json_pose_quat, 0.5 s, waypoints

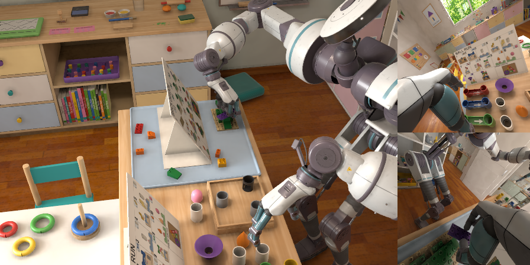R 340 -394 86, -1 -1 -100, -10 100 -1, 13, tips 24 34 134, 26 80 135, 9 55 82. L 661 299 273, 0 0 -100, -100 0 0, 119, tips 22 14 152, 30 -130 154, 6 -130 154. Camera 1243 889 1255, -39 -67 -63, -85 52 -2
{"right": {"position": [0.340, -0.394, 0.086], "rotation": [0.007, 0.048, -0.999, 0.003], "gripper": 0.013, "thumb": [0.024, 0.034, 0.134], "index": [0.026, 0.080, 0.135], "middle": [0.009, 0.055, 0.082]}, "left": {"position": [0.661, 0.299, 0.273], "rotation": [0.001, -0.706, 0.708, -0.002], "gripper": 0.119, "thumb": [0.022, 0.014, 0.152], "index": [0.030, -0.130, 0.154], "middle": [0.006, -0.130, 0.154]}}

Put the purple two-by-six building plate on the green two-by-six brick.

{"right": {"position": [0.319, -0.450, 0.075], "rotation": [0.007, -0.127, -0.992, 0.004], "gripper": 0.000, "thumb": [0.024, 0.037, 0.133], "index": [0.026, 0.077, 0.134], "middle": [0.008, 0.054, 0.082]}, "left": {"rotation": [0.001, -0.706, 0.708, -0.001]}}
